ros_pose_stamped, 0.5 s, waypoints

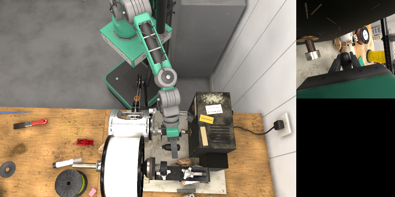R 374 689 85, 39 58 -71, 50 51 70, 32. Camera 540 733 1069, -24 -29 -93, -73 68 -2
pose: {position: {x: 0.3745, y: 0.6887, z: 0.0854}, orientation: {x: 0.326, y: 0.865, z: 0.371, w: 0.088}}
gripper: {position: 0.0323}

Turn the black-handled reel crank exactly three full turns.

pose: {position: {x: 0.3380, y: 0.6503, z: 0.1560}, orientation: {x: 0.318, y: 0.847, z: 0.413, w: 0.102}}
gripper: {position: 0.0198}
